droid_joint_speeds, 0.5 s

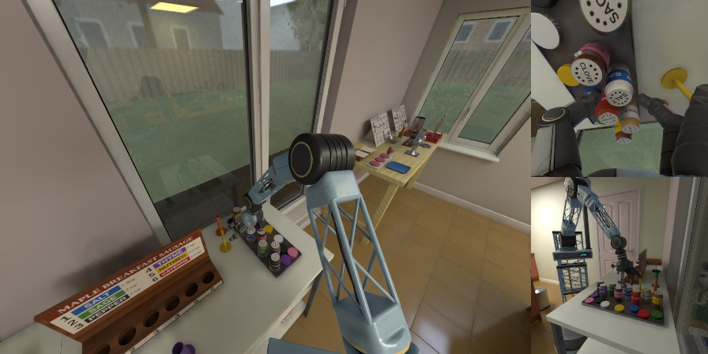R joints -23 44 15 102 -20 22 -77, 670 416 111, 17 16 -97, -59 80 3, 60, tips 0 -43 176, 30 123 159, 0 40 178, -30 125 157. Torso joints 706. Base. Camera 27 218 929, 81 14 -57, 17 -99 0

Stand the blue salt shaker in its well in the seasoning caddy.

[-0.01, 0.04, -0.02, 0.00, -0.01, -0.04, 0.01, 0.60, 0.000, 0.000, 0.000, 0.000, 0.000, 0.000, 0.000, 0.000, 0.000, 0.000, 0.000, 0.000, 0.000, 0.000, 0.000, 0.000]
